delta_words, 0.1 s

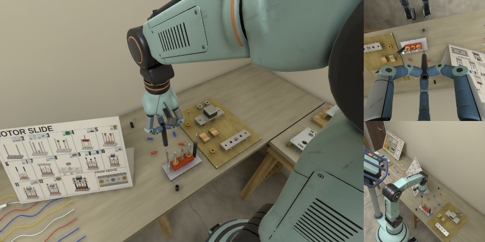R -57 401 335, 1 100 -1, -99 1 12, 10, tips 0 -13 132, 12 6 132, -11 6 132. Base. Camera 696, 0 74 67, 100 0 0

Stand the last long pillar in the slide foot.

R down 3 tipaway 0 close 10t500506496i490494493m509495493 B500500500
